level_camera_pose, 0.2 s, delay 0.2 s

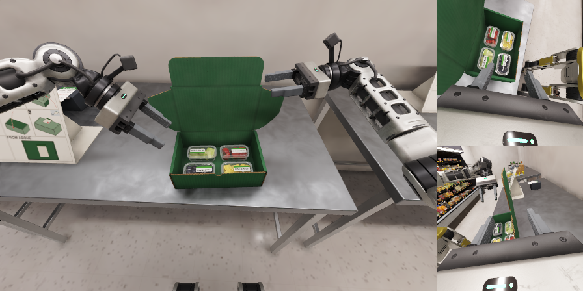R 145 230 426, -99 14 -2, -2 0 100, 70. L -136 282 296, 68 73 -5, 1 -8 -100, 67. Base. Head 0 48. Camera 480, 0 74 67, 100 0 0
R536557357401514498498500600070 L466570324568573495501492400067 B500500500 E500500

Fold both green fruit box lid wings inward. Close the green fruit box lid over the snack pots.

R536558357401514498498500600070 L459553333586550499501495400070
